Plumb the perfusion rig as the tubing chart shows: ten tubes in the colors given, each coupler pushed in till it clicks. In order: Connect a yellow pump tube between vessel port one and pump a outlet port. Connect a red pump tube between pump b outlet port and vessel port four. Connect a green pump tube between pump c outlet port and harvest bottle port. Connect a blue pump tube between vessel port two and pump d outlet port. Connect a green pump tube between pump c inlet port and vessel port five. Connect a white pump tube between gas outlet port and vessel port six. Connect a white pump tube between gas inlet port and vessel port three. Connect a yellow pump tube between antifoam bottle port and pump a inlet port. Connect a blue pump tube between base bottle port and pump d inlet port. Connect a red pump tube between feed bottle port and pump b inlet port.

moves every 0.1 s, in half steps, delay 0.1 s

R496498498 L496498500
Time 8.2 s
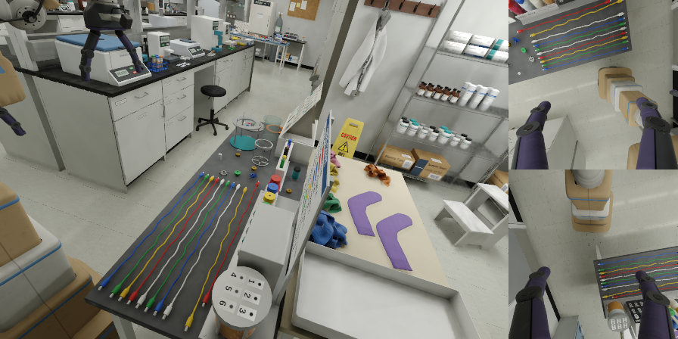C535 R375579354500600500548500588126t500426646i500574647e347499309 L417554415500600500452500412126t500575646i500426647e393477464

B500503501
B500510504
B501519507
B501529510
B502538514
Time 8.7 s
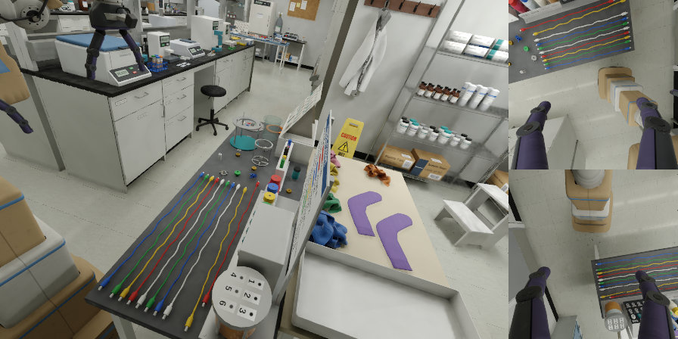C535 R379579360500600500547500589126t500426646i500574647e352499317 L420553422500600500454500411126t500575646i500426647e396477473

B502546517
B502552519
L496496500 B501558521
B502560522
B502561522
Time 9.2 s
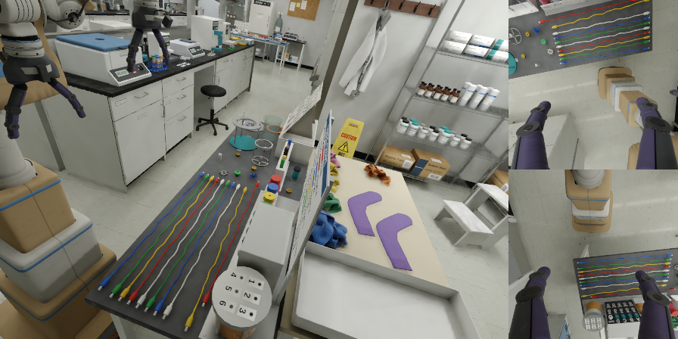C535 R395579390500600500540500592126t500426646i500574647e370499344 L431554455500600500460500408126t500575646i500426647e403477503

B502561522
B501560522
B501555520
B502550518
B502542516
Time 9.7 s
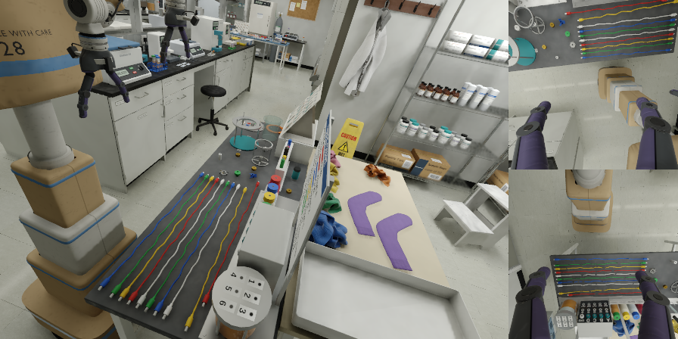C535 R408579424500600500533500594126t500426646i500574647e388499374 L440554491500600500467500406126t500575646i500426647e408477535

B501535513
B501527510
B501516506
B501506502
B504501500
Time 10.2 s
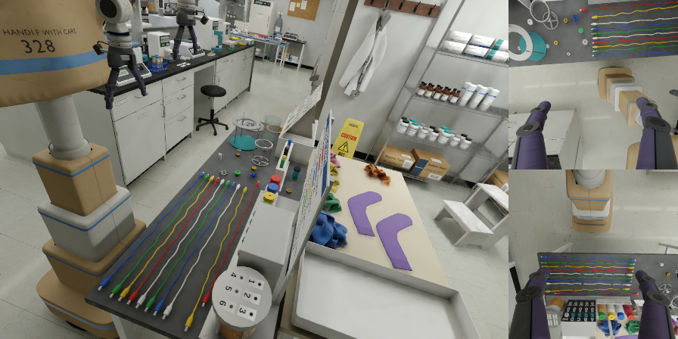C535 R413579437500600500530500595126t500426646i500574647e394499386 L443554505500600500470500405126t500575646i500426647e409476548

B510500500
B516500500
B523501499
B529501499
B535501500
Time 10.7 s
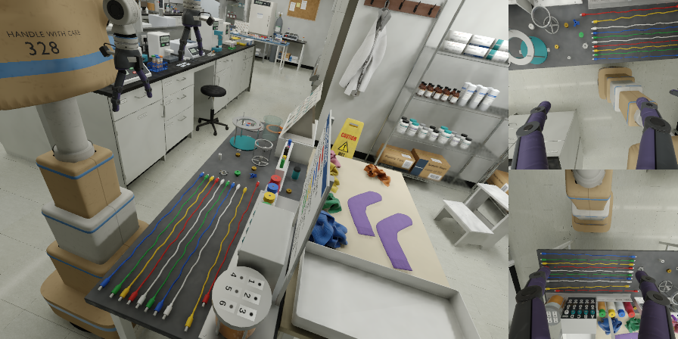C535 R422579434500600500530500595126t500426646i500574647e403499385 L452554502500600500470500405126t500575646i500426647e419477546

B538501500
B542501499
B543501499
B543502500
B543502500
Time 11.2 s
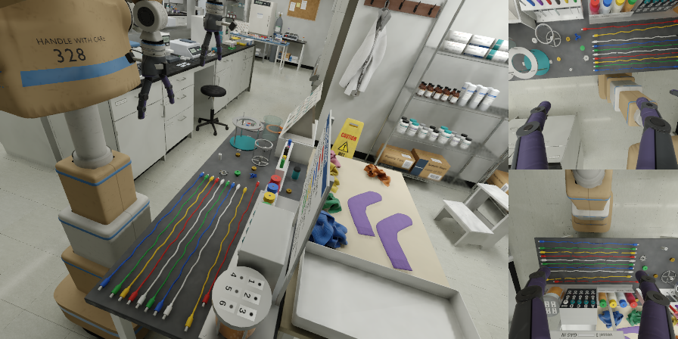C535 R443579427500600500530500595126t500426646i500574647e424499379 L473553496500600500470500405126t500575646i500426647e440477540

B540501499
B538501499
B534501500
B529501500
B524501500
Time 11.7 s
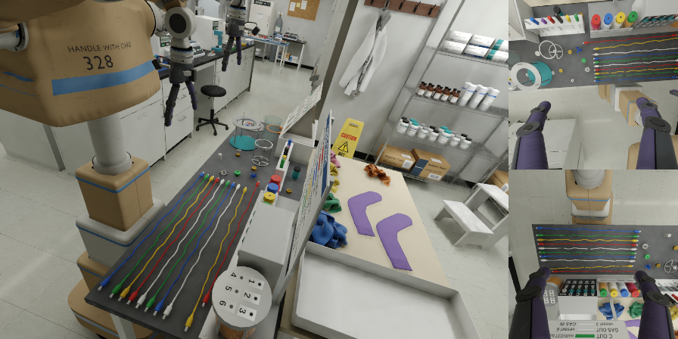C535 R461579422500600500531500595126t500426646i500574647e442499373 L491554490500600500470500405126t500575646i500426647e458477535

B517501500
B510501500
hold
hold
hold
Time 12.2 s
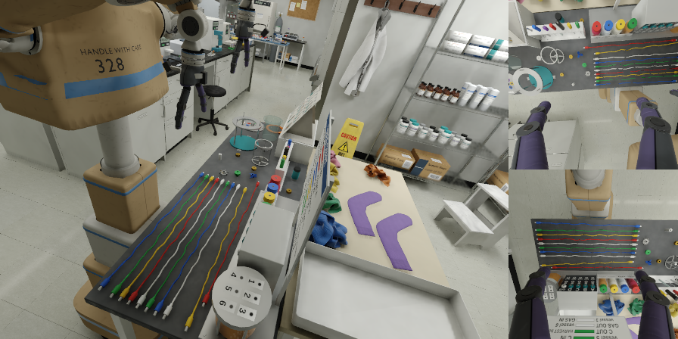C535 R466579421500600500530500595126t500426646i500574647e447499372 L495553490500600500470500405126t500575646i500426647e462477534

hold
hold
hold
R496498500
hold
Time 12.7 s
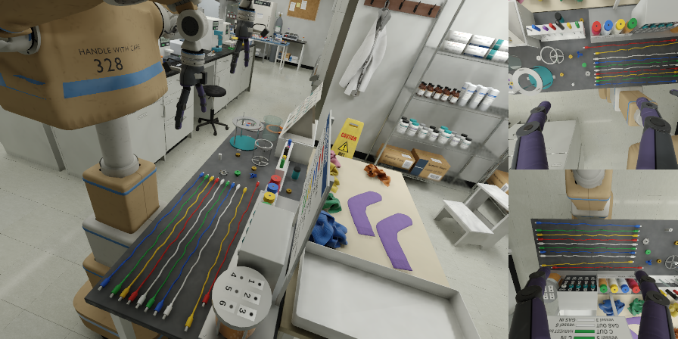C535 R466579421500600500531500595126t500426646i500574647e447499373 L496554489500600500470500405126t500575646i500426647e463477534

hold
hold
hold
R498504498 L498502498e496498494
R496514498e506530502 L496514498e486500490
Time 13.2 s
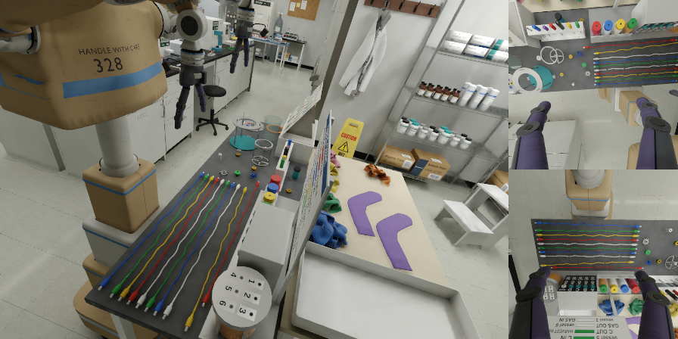C535 R466579421500600500531500595126t500426646i500574647e447500373 L496554490500600500470500405126t500575646i500426647e462477533

R496528498e506548502 L496528498e480510486
R496542498e504552502 L496542498e480522486
R496552498e504554502 L496552500e486528486
R496550498e504550502 L496550500e490530490
R496544498e502546502 L496542498e492532490
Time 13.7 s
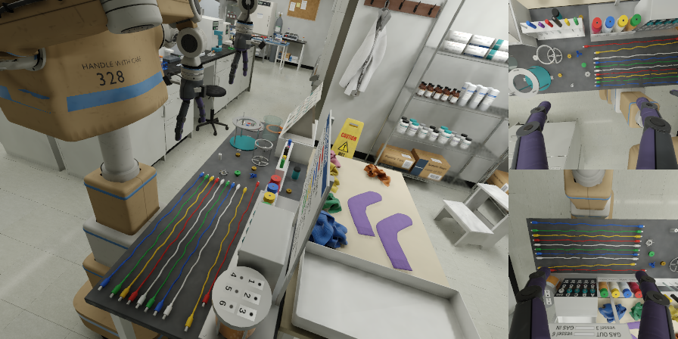C535 R466591421500600500530500595126t500426646i500574647e448513372 L496566490500600500470500405126t500575646i500426647e458482530

R496540498e500542502 L496538498e494534492
R496536498e500540502 L496534498e496536494
R496536498e500540502 L496536498e500540496
R496540498e500542502 L496540498e502542496
R496542498e500544502 L496540498e504544498
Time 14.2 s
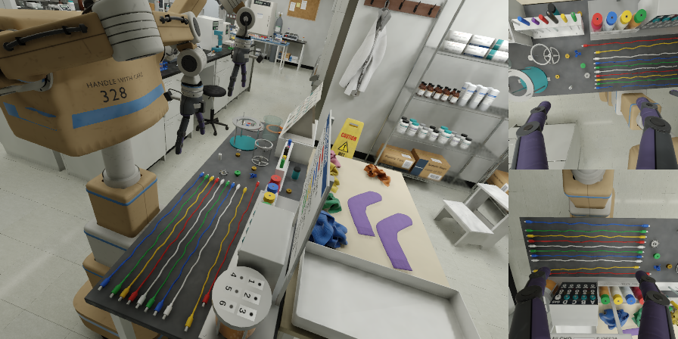C535 R466602421500600500531500595126t500426646i500574647e448524372 L496577489500600500470500405126t500575646i500426647e456491529

R496536500e500540502 L496534498e502542498
R496524500e498534502 L496526498e498538496
R496510498 Le498522496
hold
hold
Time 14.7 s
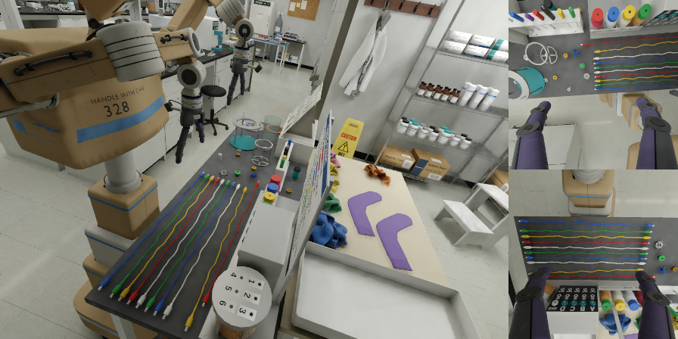C535 R466608421500600500531500595126t500426646i500574647e448530372 L495582489500600500470500405126t500575646i500426647e455498529

hold
hold
hold
L498498500500498500500
L500496506500492498500
L502494512498482498500
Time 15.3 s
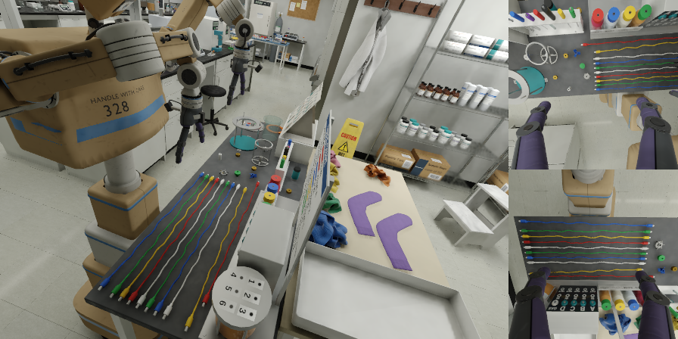C535 R466608421500600500531500595126t500426646i500574647e448530372 L496582490500600500472500404126t500575646i500426647e455499529

L504492518496472496500
L505490526494460496500e486504522
L507488534494450494500e481504526
L509488540492440494500e479508532
L509490546490432496500e477514538
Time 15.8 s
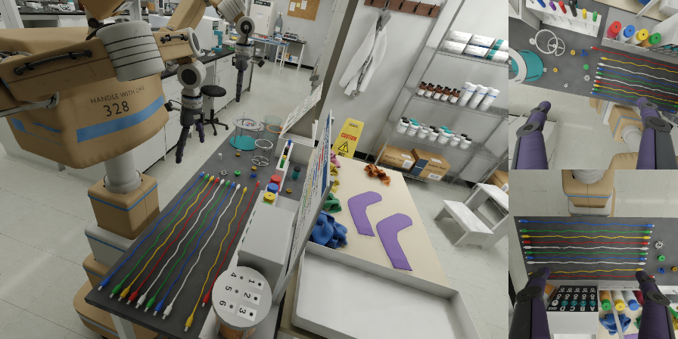C535 R466608421500600500531500595126t500426646i500574647e448530372 L499580498505600495511495401126t500575646i500426647e451500537

L507492550486424498500e475518543
L505496552484416500500e475524547
L503500554482412502500e475528549
L499506556478404504500e473536551
L497512552476398507500e473542553
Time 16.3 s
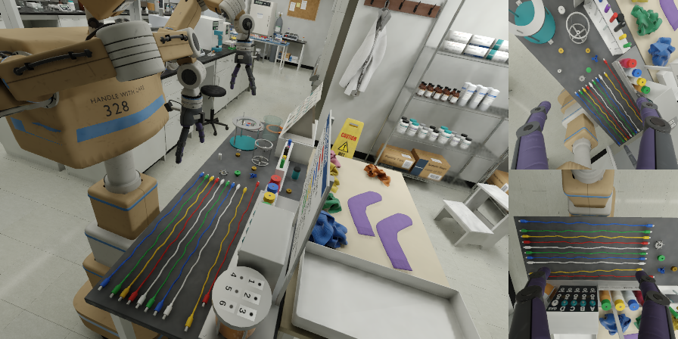C535 R466608421500600500531500595126t500426646i500574647e448530372 L501580512512598485576481438126t500575646i500426647e443507550

L493520548474394513500e477550552
L493528542472394517500e481554548
R498498498 L491536534467392523500e485562548
L490544522467396527500e491566544
L490550512467396533500
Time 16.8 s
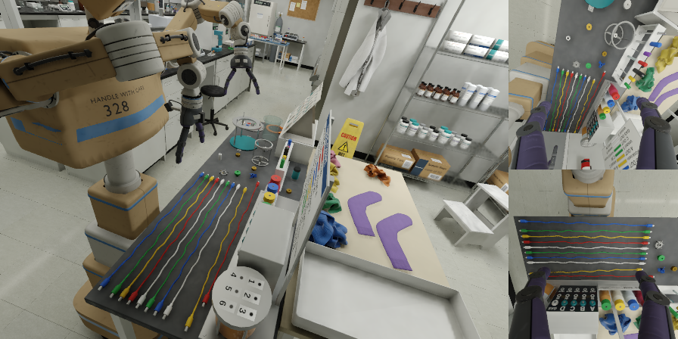C535 R466608421500600500531500595126t500426646i500574647e448530372 L500589522516594471595494532126t500575646i500426647e437523564

L490554500467398539500
L490558488467402543500e513578526
L491558474471408547500e524576519
L491556462473412551500e532580513
L495560452477416554500e542578503
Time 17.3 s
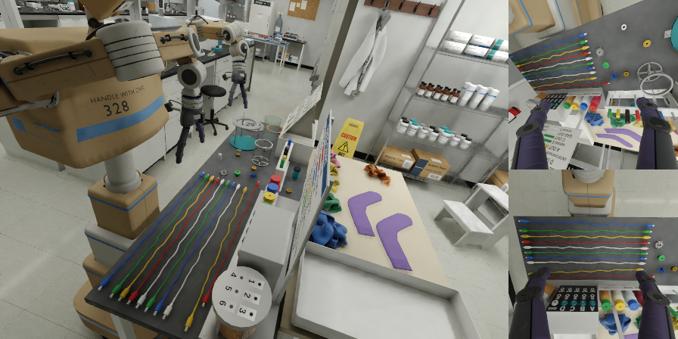C535 R466608421500600500531500595126t500426646i500574647e448531372 L498605518510589456531539587126t500575646i500426647e441543570

L501572438481420558500e560582491
L508588422489424560500e576586478
L508592412497432558500e587578464
L504588410505438554500e591566452
L502576414515446546500e587542442
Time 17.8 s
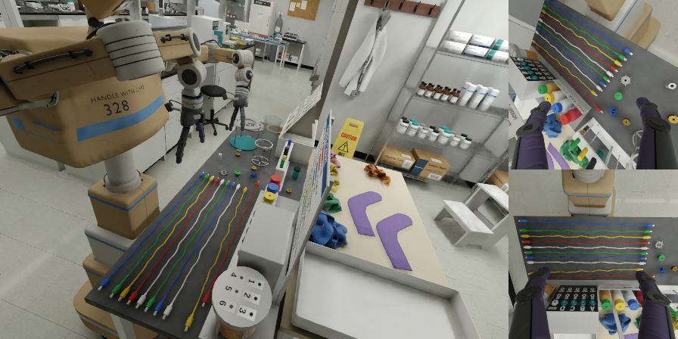C535 R466608421500600500531500595126t500426646i500574647e448530372 L500627498495587451451541577126t500575646i500426647e460563563

L498568422523450541500e585532434
L497556436527454533500e577514432
L499550450532456523500e567506431
L505542460534460515500e564492429
L509532472534464507500e555484431
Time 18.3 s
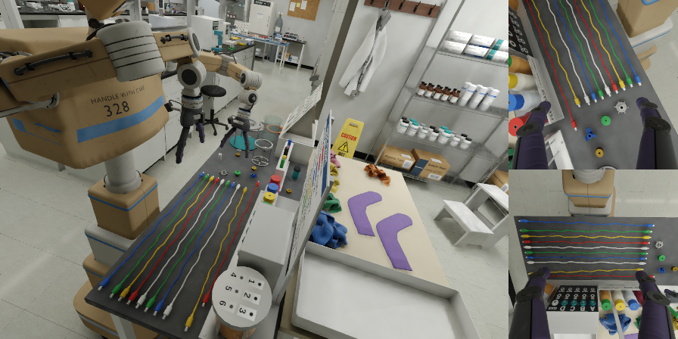C535 R466608421500600500531500595126t500426646i500574647e448530372 L501643482487594469417506555126t500575646i500426647e480566545

L514524482534464501500e547482433
L518516490530468497500e535482443
L520512496526472493500e529480449
L520506500524476491500e525482451
L518500502520482490500e519480458
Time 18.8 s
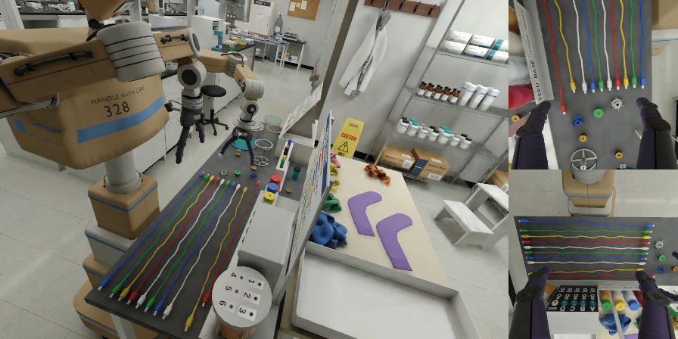C535 R466608421500600500531500595126t500426646i500574647e448530372 L506648481495600492405497530126t500575646i500426647e489561531

L514500502514486490500e515484468
L510498502510490492500e510490478
L504496502
L498496500502498498500
hold
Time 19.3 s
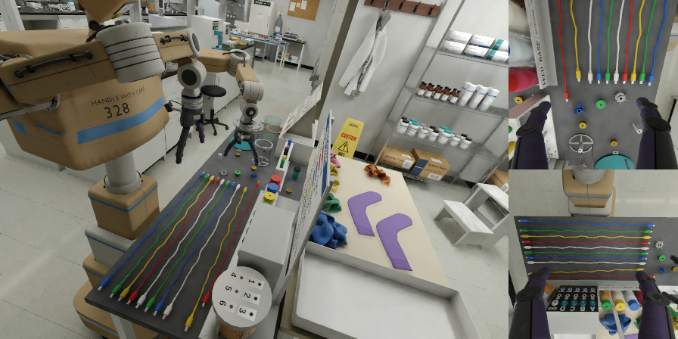C535 R466608421500600500531500595126t500426646i500574647e447531373 L510649482500600500403500522126t500575646i500426647e491559527

L496498498
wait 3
L496494498
L494494498
hold
hold
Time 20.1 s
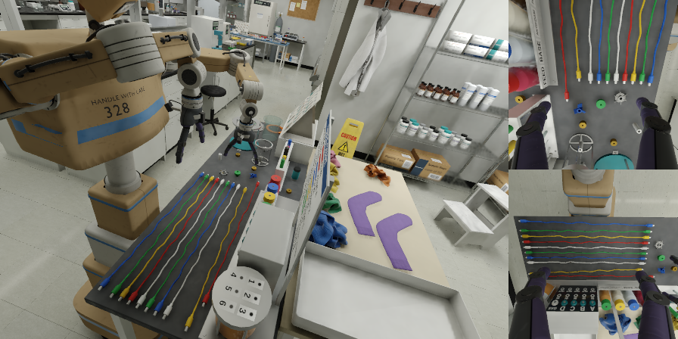C535 R466608421500600500531500595126t500426646i500574647e447531372 L509648481500600500403500522126t500575646i500426647e491559526

hold
R496500496t500510500i500490500 Lt500489500i500511500
R498506492t500512500i500488500e498494496 L498498498t500488500i500512500
R500518478500504500500t500511500i500489500e498494484 L498504496t500489500i500511500e502496492
R503530460500510498500t500508499i500490499e501498468 L498510494t500493499i500510499
R507540436502522498500t500506500i500489500e499498446 L502514492t500494500i500511500
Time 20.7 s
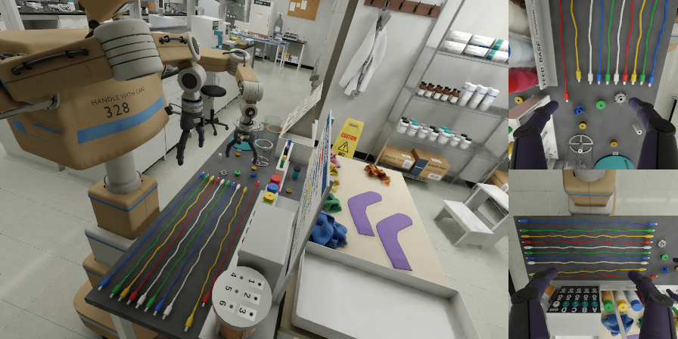C535 R467612417500600500534500594103t500440646i500559647e447530369 L509650481500600500403500522103t500560646i500440647e491558525

R512546416502534496500t500505500i500489500e497502430 L506516488t500495500i500511500
R514550404502542496500t500506500i500488500 L508518486t500494500i500512500
R514552402502544496500t500507500i500489500 L508516482t500493500i500512500
R516552398502546496500t500508500i500489500 L508518482t500492500i500512500
R516552398502546494500t500508500i500488500 L508518482t500492500i500512500
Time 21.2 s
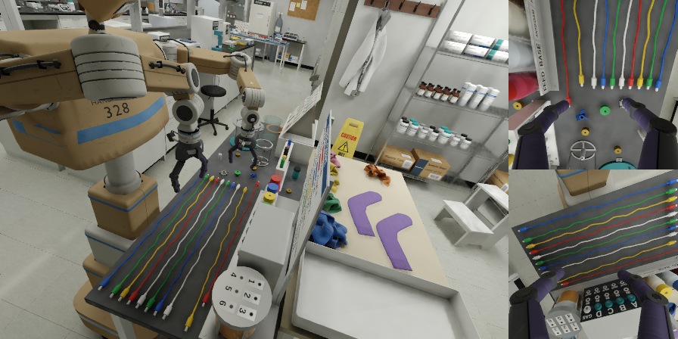C535 R471626393503600501565497576076t500450646i500542647e447536347 L512655477500600500403500522075t500550646i500458647e493562521

R516552400502546494500t500508500i500488500 L508518484t500492500i500512500
R514550402502546496500t500508500i500488500e479536432 L508518484t500492500i500512500
R514552400500546496500t500508500i500488500 L508518484t500492500i500512500
R516552400500546494500t500511500i500487500 L508518486t500489500i500512500
R516554402502544494500t500512500i500488500 L506520486t500488500i500511500
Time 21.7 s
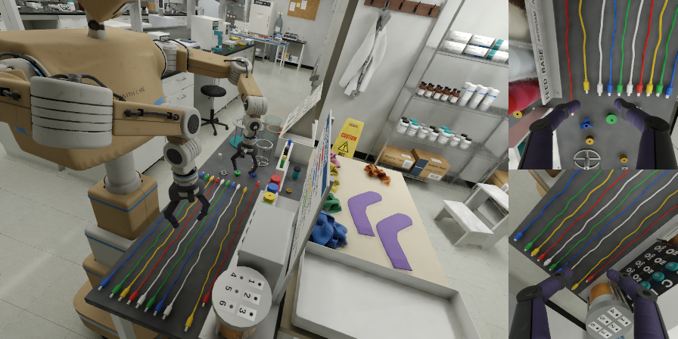C535 R477640367508600500590493542044t500463646i500524647e441547329 L515661473500600500403500522044t500537646i500476647e494565515

R516556402502546494500t500512500i500494500 L506522486t500488500i500506500
R514558402500546496500t500513500i500496500 L506522488t500488500i500504500
R514558410500544494500t500507499i500498499 L504522492t500491500
R514558418502542494500t500510496i500482493 L502520494t500490497i500517494
R512558426502540494500t500505500i500499500 L500520496t500495500i500501500
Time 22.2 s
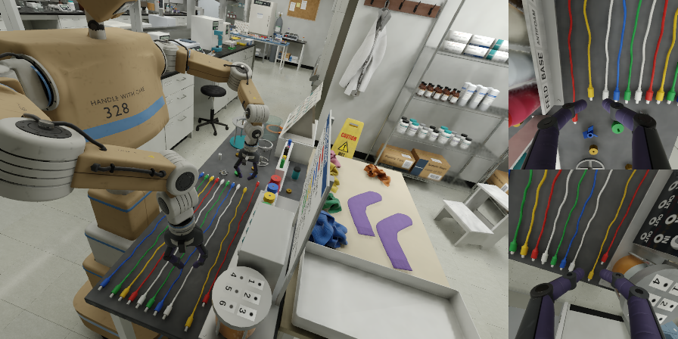C535 R481656342511599499599489502016t500480645i500513645e434559318 L517668470500600500403500522016t500519646i500486646e494569510

R509556440500534496500t500512496i500484493 L500518496t500489496i500515494
R507552456500528496500t500500502i500508503 L500516498t500500501i500493502
R505544470500520496500 L498512500
R502534482500514498500 L498508500
R500526492 L498504500
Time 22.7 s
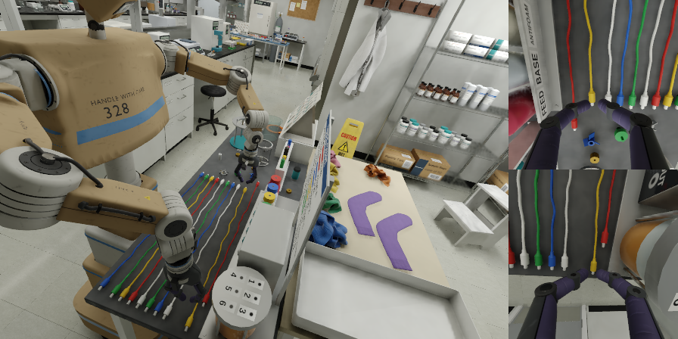C535 R484670331513599496597487479014t500484646i500515646e433569318 L518672470500600500403500522014t500516646i500486646e494572508

R498516498500502498500 L498502502
R498510500 L498500502
R498504500
L496498500
hold
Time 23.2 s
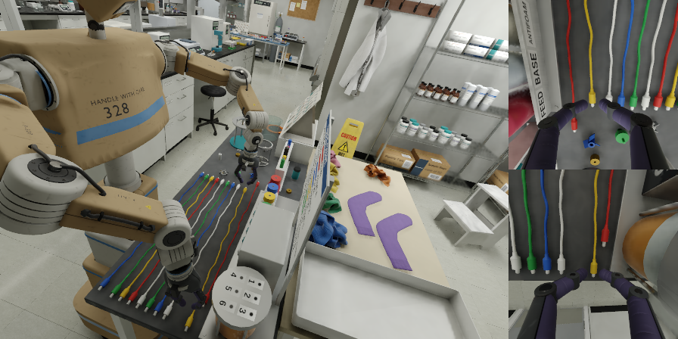C535 R484673330513599496597486478016t500483646i500516647e433571318 L518673470500600500403500522016t500517646i500484646e494573508

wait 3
L498498502
R496494502 L498498504
hold
R496494500
R496496500
hold
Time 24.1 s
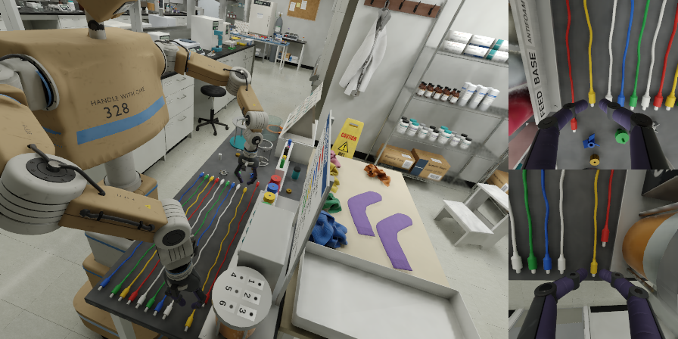C535 R483673330513599496597486478016t500483646i500516647e432571318 L518673470500600500403500522016t500517646i500484646e494573509

R498498502
R500504502500500504500 L500504498
R504514500502500506500 L500514496
R504530500504502512500 L500530496
R502544502504502514500 L500542498
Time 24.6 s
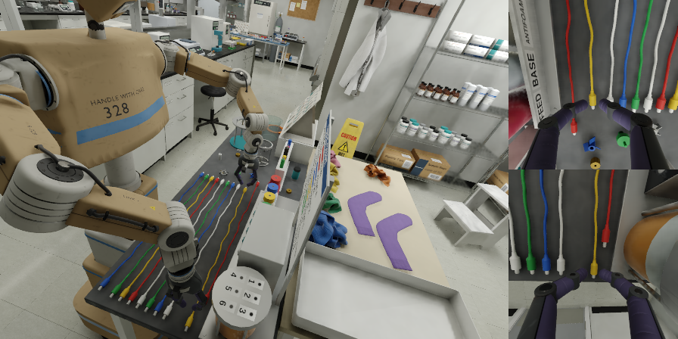C535 R484677330508600498597491478016t500483646i500516647e435574322 L518677469500600500403500522016t500517646i500484646e494575506

R502540502502500510500 L500540498
R504530500 L498532502
R502522500 L496522500500500500500
R498518500500500500500 L496516502
R496512500502500504500 L498508500
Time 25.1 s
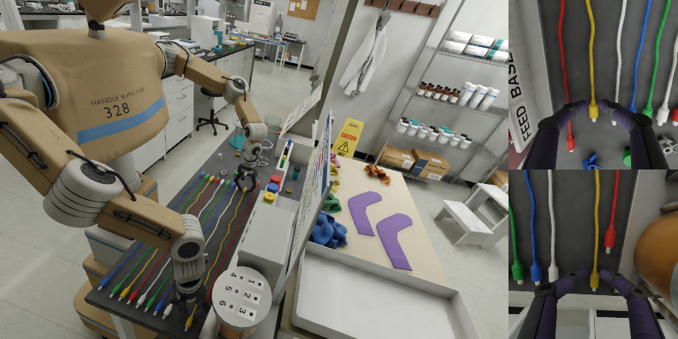C535 R485685330503600499597497478016t500483646i500516647e439581331 L518685469499600500403499522016t500517646i500484646e492581503

R496502502502500506500 L498504500
R494498502
R494496502500500502500
R494496500
hold
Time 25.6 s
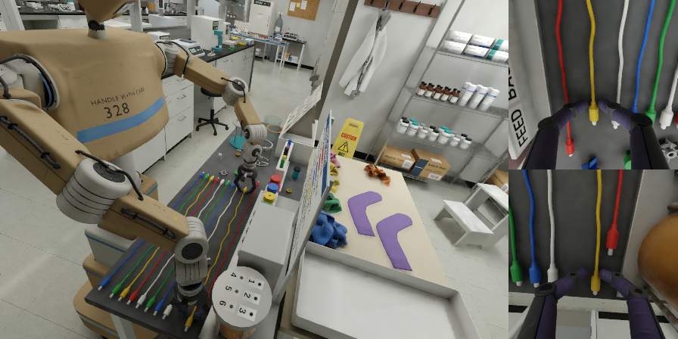C535 R485686330500600500597500478016t500483646i500516647e441582335 L518686469500600500403500522016t500517646i500484646e492582502

hold
hold
hold
R494496502
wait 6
R494498502 L498498500
L498500500
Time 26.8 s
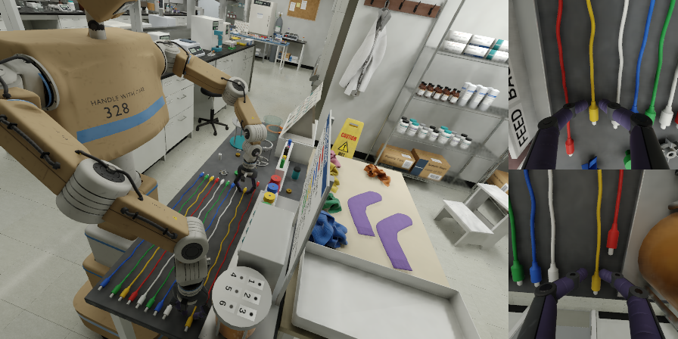C535 R485686330500600500597500478016t500483646i500516647e441582334 L518686469500600500403500522016t500517646i500484646e492582502

L496500502
R496498500
L496498502
R496498502 L498500500
R496498502
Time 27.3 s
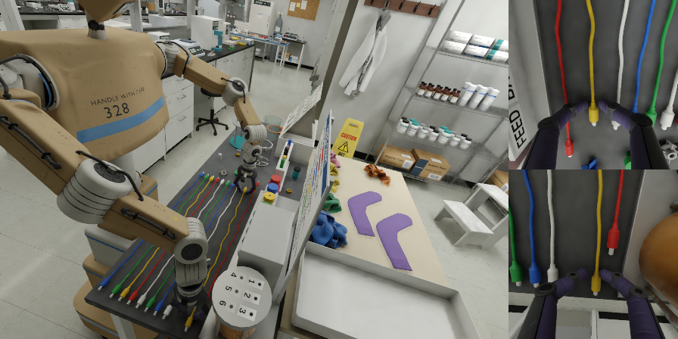C535 R485687330500600500597500478016t500483646i500516647e441583335 L518687469500600500403500522016t500517646i500484646e492582502

hold
R494498502
hold
hold
R496498500t500505500i500495500 L496498502t500496500i500504500
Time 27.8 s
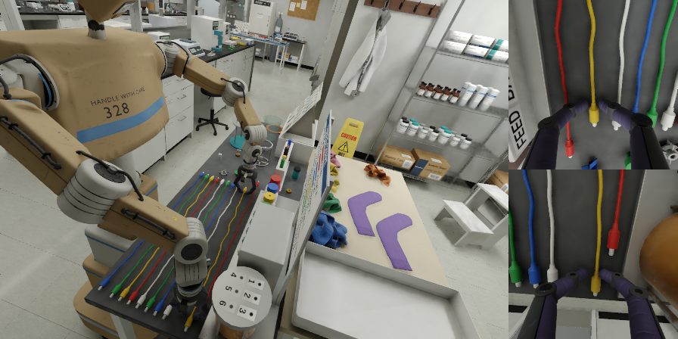C535 R485687330500600500597500478016t500483646i500516647e441583335 L518687469500600500403500522016t500517646i500484646e492582502

R496498498 L496500504
Rt500505500i500495500 Lt500496500
Rt500505500i500495500 L498500502t500496500i500504500
Rt500505500i500495500 Lt500496500i500504500
Rt500503500i500495500 Lt500496500
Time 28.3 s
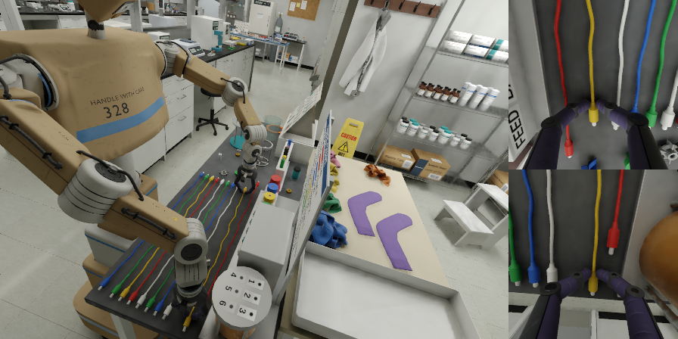C535 R485687330500600500597500478004t500490646i500511647e441583335 L518687469500600500403499522005t500511646i500489646e492582502

Rt500503498i500494497 Lt500499499i500502499
Rt500510495i500485493 Lt500493497i500511495
R494496502t500516492i500478488 L498498500t500488494i500518491
R492488504t500517492i500477488 L496490498t500486494i500520490
R488470508502504498500t500516493i500477489 L494472492500504498500t500487494i500520490
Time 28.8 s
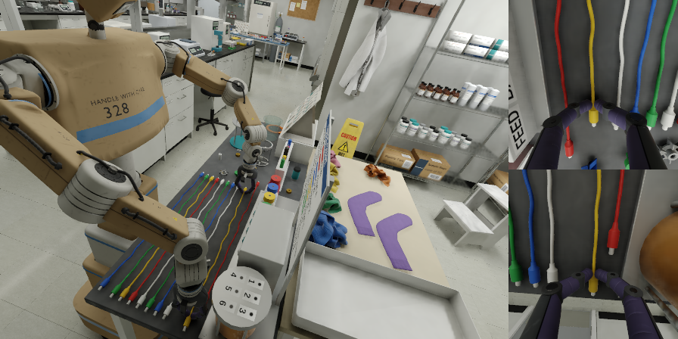C535 R485686330500600500597500478001t500492646i500509646e440583334 L518687469500600500403499522001t500509645i500491645e492582502

R484450512508508492500t500511496i500483493 L492456482498512496500t500491496i500515493
R482426514518516482500t500507497i500490496 L491448466498528492500t500495498i500509497
R484408516529524473500t500506497 L487448452498542490500t500497499i500506498
R490396516535528467500 L485452440496550488500
R498394516539530465500e398470418 L485460436496554486500
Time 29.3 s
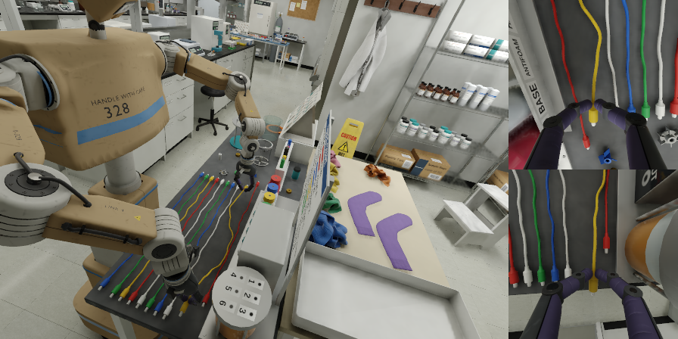C535 R482667334519597516591488461002t500491646i500510647e423572309 L516675459507600497413507548002t500510646i500491646e494575502

R508394516539532465500t500509497i500488495e403476438 L485470432496554486500
R518394516539532463500t500510496i500486494e405486452 L486476428496556486500
R530400515539532463500e423496468 L488482428496554486500
R540410513539530465500t500511495i500484493e440504481 L486486428494552488500
R558420511539530463500i500482492e464514491 L488490428494554488500
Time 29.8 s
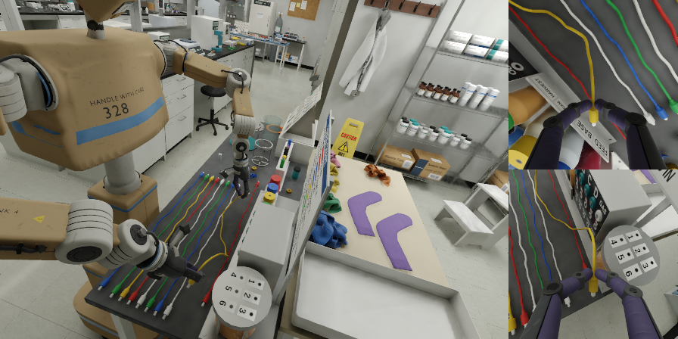C535 R489641338556576535570480432001t500492646i500510647e400568298 L513670439516598488448518584002t500510646i500491646e494571492

R572434510539532463500t500512494i500481491 L490496428496554486500e493494450
R586456508539532463500t500513493i500480490 L490502428496554486500e489498448
R592480504537530465500t500514493i500479489 L491506430494552486500t500495498i500507497e487504452
R592504504535530465500t500515493i500478489 L493512434494550488500
R582524504531528467500t500516492i500477488 L495518444496546488500
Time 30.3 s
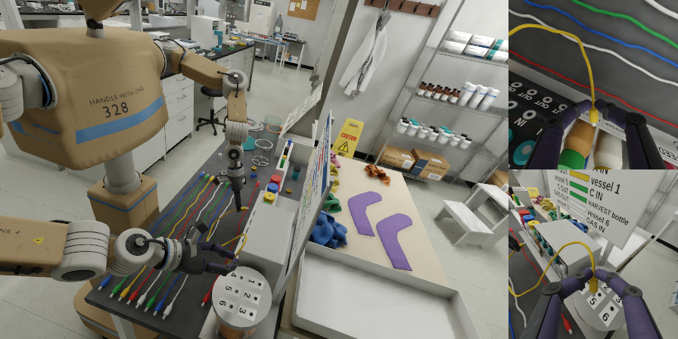C535 R512631339584542535543489410001t500492646i500509647e403579301 L512671419519595476495525597002t500510646i500491646e492571480

R568536503527526471500 L497522452496542488500
R552540503523522474500 L499524464496534490500
R538540505516518480500 L501526474496526494500e486536480
R526536505510512488500 L502524480498516496500e484536482
R514528506506506494500t500511495i500483492 L500520488498508498500
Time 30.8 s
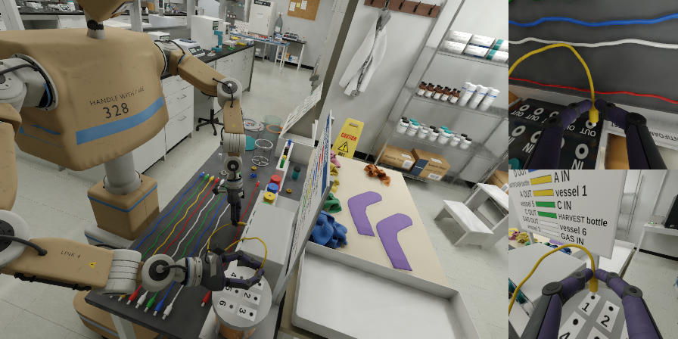C535 R526640338595519526526500403001t500492646i500509647e411598314 L512678409518594469524526594002t500510646i500491646e488578473

R508518504t500507497i500490496 L500512492498504498500
R502512504t500506497e506520522 L500508498
R500504504e502516516 L500504502
Re502510510
hold
